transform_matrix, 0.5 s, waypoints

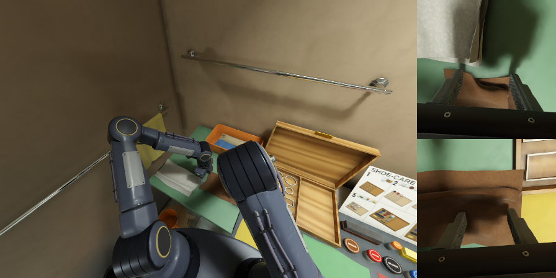R 396 -44 34, 0 0 -100, -25 -97 0, 58. L 437 148 30, 0 0 -100, 97 -26 0, 66. Base. Head 15 45. Camera 52 23 736, 68 18 -71, 26 -97 0
right matrix: 0.970 -0.245 0.003 0.396 -0.245 -0.970 0.000 -0.044 0.003 0.000 -1.000 0.034; gripper: 0.058
left matrix: 0.260 0.966 0.002 0.437 0.966 -0.260 0.001 0.148 0.001 0.002 -1.000 0.030; gripper: 0.066
base: 0.000 0.000 0.000
head: 0.260 0.787

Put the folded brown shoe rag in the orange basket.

right matrix: 0.991 0.135 0.001 0.384 0.135 -0.991 -0.001 -0.044 0.001 0.001 -1.000 0.055; gripper: 0.055
left matrix: 0.260 0.966 0.001 0.422 0.966 -0.260 0.001 0.140 0.001 0.001 -1.000 0.051; gripper: 0.055
head: 0.263 0.786
